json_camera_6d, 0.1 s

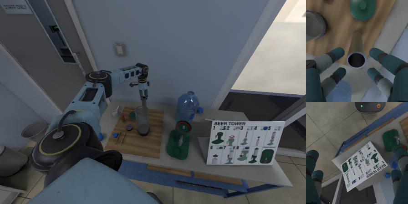R 349 54 81, 0 74 68, -75 -45 49, 112, tips 19 -66 131, 19 66 131, -19 66 131, -19 -66 131. L -74 -46 798, 0 74 67, -21 -66 72, 36, tips 19 26 131, 19 -27 131, -19 -26 132, -19 26 132. Base. Head 41 42. Camera 748, 0 -74 -68
{"right": {"position": [0.349, 0.054, 0.081], "rotation": [-0.661, 0.506, -0.553, -0.750, -0.447, 0.487], "gripper": 0.112, "thumb": [0.019, -0.066, 0.131], "index": [0.019, 0.066, 0.131], "middle": [-0.019, 0.066, 0.131], "ring": [-0.019, -0.066, 0.131]}, "left": {"position": [-0.074, -0.046, 0.798], "rotation": [-0.978, 0.138, -0.156, -0.208, -0.661, 0.721], "gripper": 0.036, "thumb": [0.019, 0.026, 0.131], "index": [0.019, -0.027, 0.131], "middle": [-0.019, -0.026, 0.132], "ring": [-0.019, 0.026, 0.132]}, "base": [0.000, 0.000, 0.000], "head": [0.723, 0.740]}

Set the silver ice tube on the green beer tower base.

{"right": {"position": [0.349, 0.054, 0.081], "rotation": [-0.661, 0.506, -0.554, -0.750, -0.448, 0.487], "gripper": 0.112, "thumb": [0.019, -0.066, 0.131], "index": [0.019, 0.066, 0.131], "middle": [-0.019, 0.066, 0.131], "ring": [-0.019, -0.066, 0.131]}, "left": {"position": [-0.073, -0.021, 0.823], "rotation": [-0.978, 0.139, -0.156, -0.209, -0.661, 0.720], "gripper": 0.028, "thumb": [0.019, 0.021, 0.131], "index": [0.019, -0.022, 0.131], "middle": [-0.019, -0.021, 0.132], "ring": [-0.019, 0.020, 0.132]}, "base": [0.000, 0.000, 0.000], "head": [0.721, 0.740]}
